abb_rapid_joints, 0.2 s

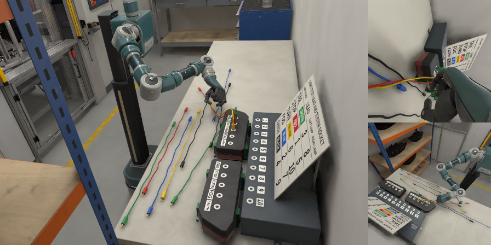R joints 54 45 -69 107 10 -114 44, 527 -297 82, -20 -70 -68, 96 -29 1, 12, tips 17 28 106, 17 66 108, 6 44 74, -10 40 66, -22 39 60. Torso joints 716. Base. Camera 776 -1452 788, -27 79 -55, 96 27 -10
MoveAbsJ [54.3,45.4,-68.7,106.8,9.9,-113.6,43.6], vmax, fine, tool0;
g_MoveTo 12.0;
Set_thumb [17.3,28.1,106.4];
Set_index [17.4,66.5,108.0];
Set_middle [6.1,43.6,74.3];
Set_ring [-10.0,40.2,65.8];
Set_little [-21.7,38.9,59.6];
Set_torso [716.2];
Set_base [0.0,0.0,0.0];

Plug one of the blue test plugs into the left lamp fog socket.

MoveAbsJ [51.1,42.9,-70.4,101.9,6.9,-111.8,46.3], vmax, fine, tool0;
Set_thumb [17.2,28.3,107.1];
Set_index [17.4,65.7,108.1];
Set_middle [6.1,43.7,74.5];
Set_ring [-10.0,40.3,65.5];
Set_little [-21.4,39.1,59.2];
Set_base [0.1,-0.1,0.0];
